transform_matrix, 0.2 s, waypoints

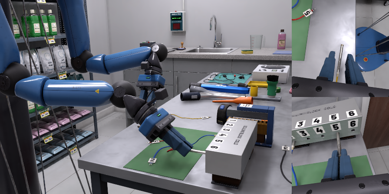R 645 -117 53, 81 -5 -59, -6 -100 0, 7. L 408 160 65, -4 -54 -84, -98 17 -6, 26. Base. Camera 855 -806 382, -40 88 -25, 91 41 -4
right matrix: 0.584 -0.061 0.809 0.645 -0.039 -0.998 -0.046 -0.117 0.810 -0.005 -0.586 0.053; gripper: 0.007
left matrix: -0.176 -0.984 -0.040 0.408 -0.823 0.170 -0.543 0.160 0.541 -0.062 -0.839 0.065; gripper: 0.026
base: 0.000 0.000 0.000

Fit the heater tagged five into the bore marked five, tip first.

right matrix: 0.584 -0.061 0.810 0.667 -0.040 -0.998 -0.046 -0.118 0.811 -0.006 -0.585 0.052; gripper: 0.000
left matrix: -0.176 -0.984 -0.041 0.408 -0.823 0.170 -0.543 0.160 0.541 -0.062 -0.839 0.064
